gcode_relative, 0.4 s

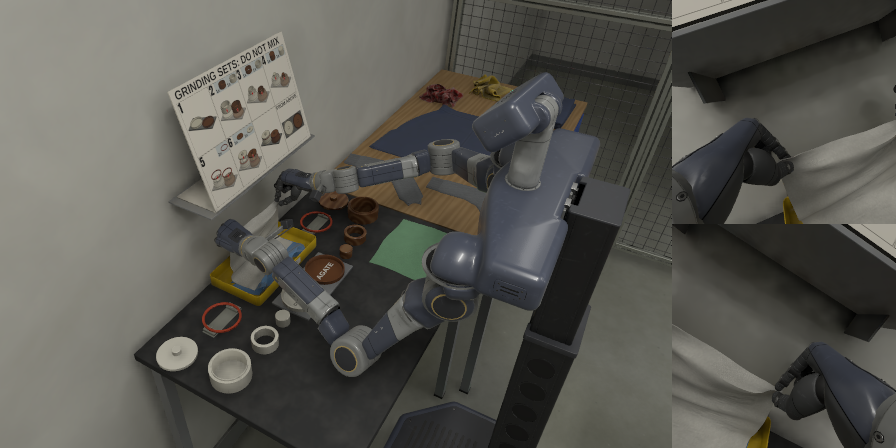R 723 -115 175, 53 17 -83, 84 0 54, 0, tips 15 31 124, 18 46 124, 7 44 67, -10 42 60, -21 41 54. L 725 100 174, 50 -38 -78, -84 0 -54, 0, tips 15 -41 125, 16 -53 126, 6 -45 63, -10 -43 56, -22 -42 51. Base. Camera -92 982 1170, 38 -68 -63, -87 -49 1

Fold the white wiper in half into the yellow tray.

T1 G91 G1 X16.6 Y0.6 Z-14.1 A0.1 B1.1 C0.0 S0.0
T2 G91 G1 X15.5 Y0.1 Z-16.1 A0.3 B1.5 C0.4 S0.0
